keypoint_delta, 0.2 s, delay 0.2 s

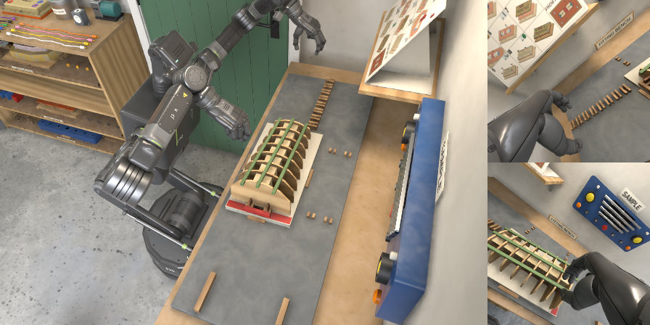R -82 800 787, 1 100 3, 94 0 -35, 16, tips 15 31 124, 23 62 125, 6 62 125, -10 40 66, -21 39 60. L 175 829 1244, 0 100 4, -93 -2 37, 62, tips 15 -8 124, 24 -85 126, 7 -85 126, -10 -40 66, -21 -39 59. Base. Camera 1071, -6 76 65, 100 8 0

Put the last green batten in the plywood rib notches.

done
